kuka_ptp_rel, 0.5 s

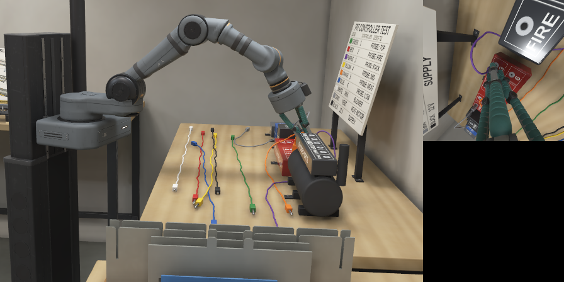R joints -5 -6 41 77 3 38 -2, 782 160 961, 46 21 -86, -4 -96 -26, 16. Torso joints 725. Base. Camera 1033 -1457 1347, -33 92 -23, 94 34 3

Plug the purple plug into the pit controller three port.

PTP_REL {A1 0.13, A2 -0.22, A3 1.18, A4 0.79, A5 1.21, A6 -2.22, A7 -0.07}
GRIP(0.4)
